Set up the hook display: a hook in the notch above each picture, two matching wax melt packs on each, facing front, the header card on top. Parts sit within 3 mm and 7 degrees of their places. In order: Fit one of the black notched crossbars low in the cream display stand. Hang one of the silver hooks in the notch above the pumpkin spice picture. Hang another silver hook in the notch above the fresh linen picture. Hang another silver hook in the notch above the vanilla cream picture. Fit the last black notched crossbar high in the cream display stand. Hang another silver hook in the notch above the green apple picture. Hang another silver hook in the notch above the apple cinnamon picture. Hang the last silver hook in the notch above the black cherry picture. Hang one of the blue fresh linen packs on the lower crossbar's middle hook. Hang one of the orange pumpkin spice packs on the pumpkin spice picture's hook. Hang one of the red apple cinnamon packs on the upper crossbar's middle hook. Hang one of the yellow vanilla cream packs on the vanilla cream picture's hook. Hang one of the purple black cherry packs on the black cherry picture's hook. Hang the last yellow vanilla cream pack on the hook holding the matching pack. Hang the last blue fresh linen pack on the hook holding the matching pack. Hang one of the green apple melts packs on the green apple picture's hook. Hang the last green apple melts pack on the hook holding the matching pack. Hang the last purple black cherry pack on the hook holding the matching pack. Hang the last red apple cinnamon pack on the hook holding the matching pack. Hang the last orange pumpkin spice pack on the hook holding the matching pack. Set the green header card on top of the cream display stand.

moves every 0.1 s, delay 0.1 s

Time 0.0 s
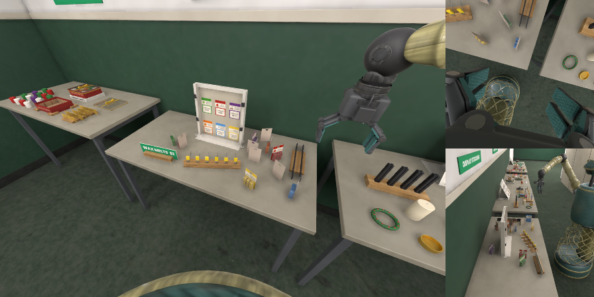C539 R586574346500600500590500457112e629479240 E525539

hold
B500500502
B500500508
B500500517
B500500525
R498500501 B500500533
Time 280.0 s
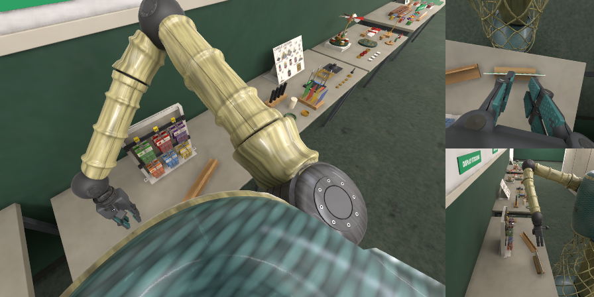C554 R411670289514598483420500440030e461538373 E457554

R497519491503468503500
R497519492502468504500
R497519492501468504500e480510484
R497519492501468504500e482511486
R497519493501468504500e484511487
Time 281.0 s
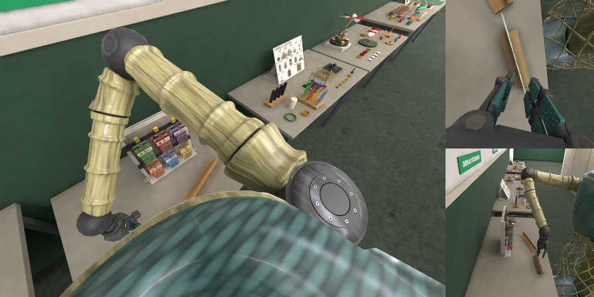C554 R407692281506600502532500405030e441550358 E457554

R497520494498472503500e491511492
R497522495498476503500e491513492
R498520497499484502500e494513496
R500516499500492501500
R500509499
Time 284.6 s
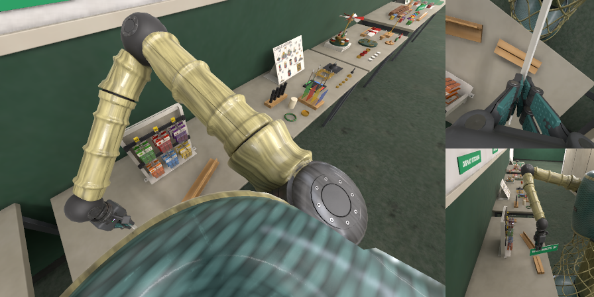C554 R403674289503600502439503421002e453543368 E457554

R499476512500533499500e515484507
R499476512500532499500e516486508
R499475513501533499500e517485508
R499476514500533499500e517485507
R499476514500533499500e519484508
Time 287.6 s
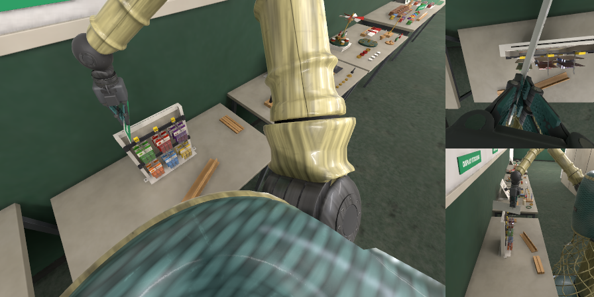C554 R407609366488599499595512529002e517489370 E457554

R497501519501533501500
R497502518501532501500e483485481
R497503517501533500500e480487481
R496505517501533500500
R495506516501533501500
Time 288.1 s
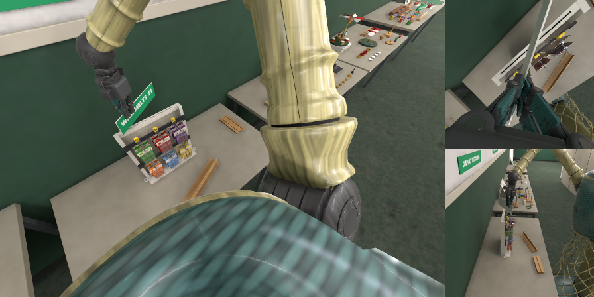C554 R405611377489599508591513461002e506480357 E457554

R495507514501531501500e472491479
R494511513501526501500e473498486
R493516513501520500500e473504491
R494516511501511500500
R494512507
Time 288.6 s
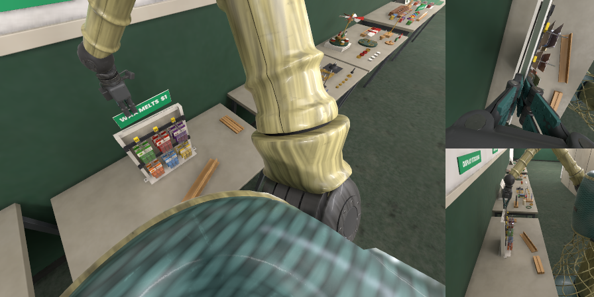C554 R402617384493599513567514427002e494479351 E457554

R498506502500501500500
R500501500
R500499499
hold
hold
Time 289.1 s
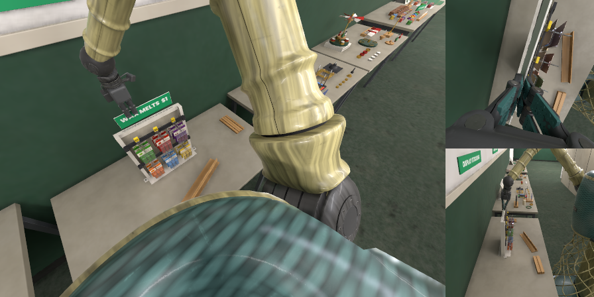C554 R401620385493599513565514426002e490481351 E457554

hold
R499505501
R498510502
R498510501
R500507500
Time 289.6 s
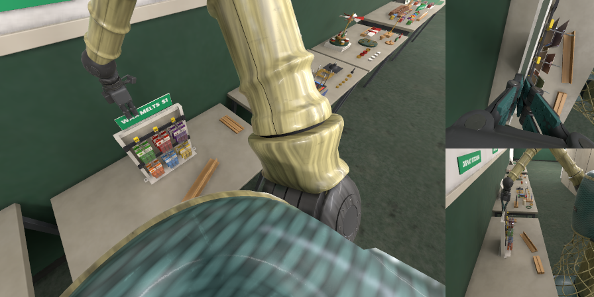C554 R401623386493599513565514426002e488482352 E457554

R502503498
R503502496500499499500
R500502498498499497500
R496502502496500496500
R494503503494500495500
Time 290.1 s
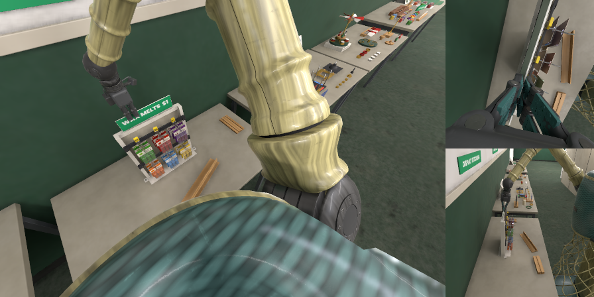C554 R401624385495599511566511426002e488483353 E457554

R493502503494500495500e498518517
R496503502495500497500
R499503502496500500500
R500504501497500501500
R501504500498500501500
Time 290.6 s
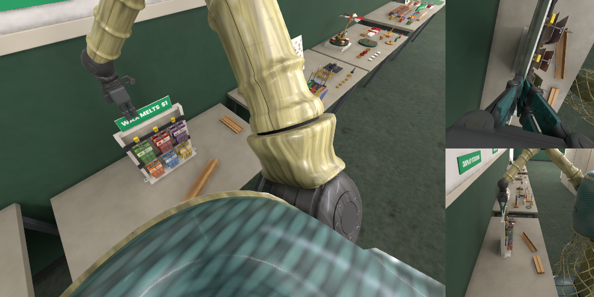C554 R399626387500600501566500425002e489491361 E457554

R501504500
R501503500
hold
R500501500
hold
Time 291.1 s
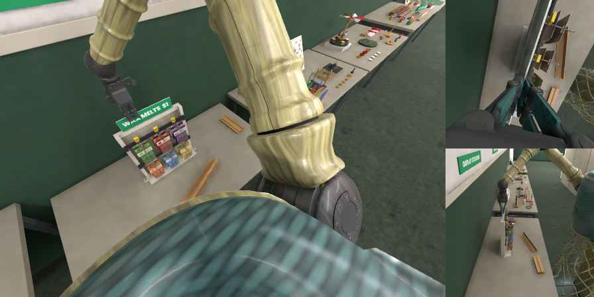C554 R399627387500600500566500425002e489492362 E457554

hold
R500499500
R500499500500499500514
hold
R499499499500500500500
hold
R500498499
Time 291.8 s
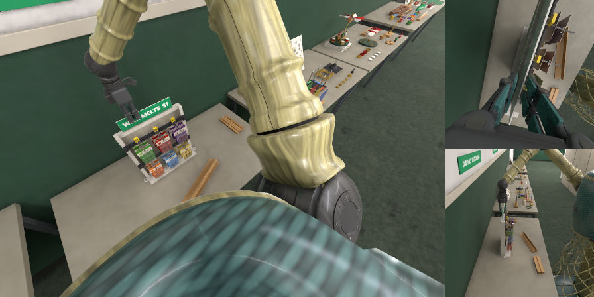C554 R399627387500600500567500426020e489492362 E457554

R500490500
R500481500
R500473499e512489496
R501471498500500500540e514488496
R504475497e513488495
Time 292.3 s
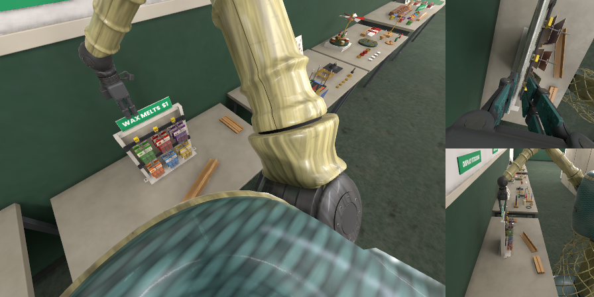C554 R399618387500600500567500426020e493487360 E457554

R507480494
R516483483
R525484473500500501500e526478487
R530490465e527478487
R531497463499501500500e521481485
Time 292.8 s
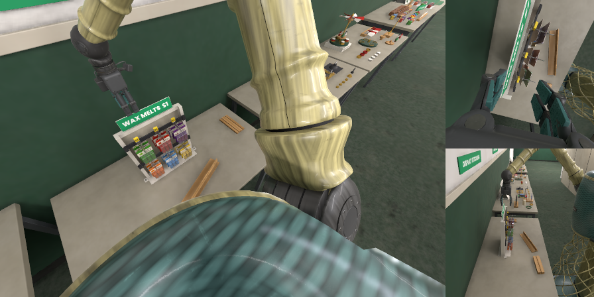C554 R406608380499600501567501426060e502479355 E457554

R527504468e514485486
R522507473e510489489
R516506481e506493493
R510504489e503496497
R505502495e500499499
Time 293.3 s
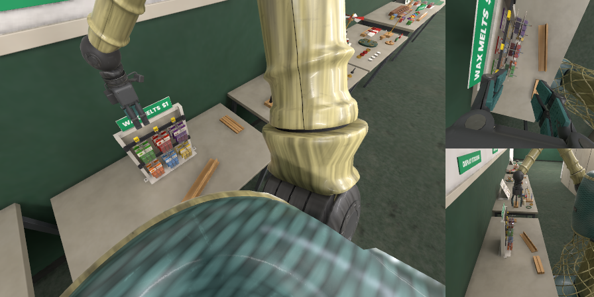C554 R420609364499600500566501425060e509471348 E457554

hold
hold
hold
hold
hold
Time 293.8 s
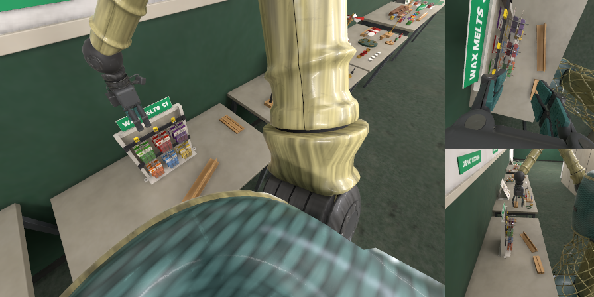C554 R421610363499600500566500425060e509471348 E457554

hold
hold
hold
hold
hold
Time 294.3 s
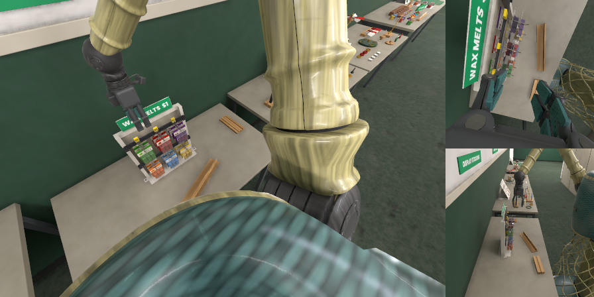C554 R421610363499600500566500425060e510471348 E457554

hold
hold
hold
hold
hold
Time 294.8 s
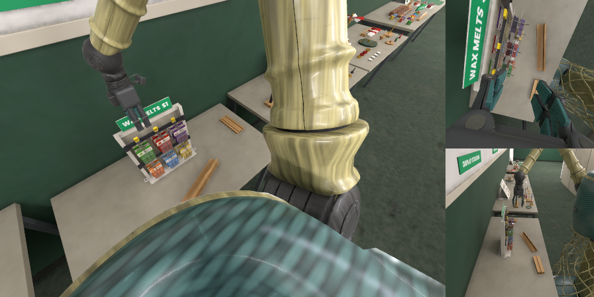C554 R421610363499600500566500425060e509471348 E457554

done
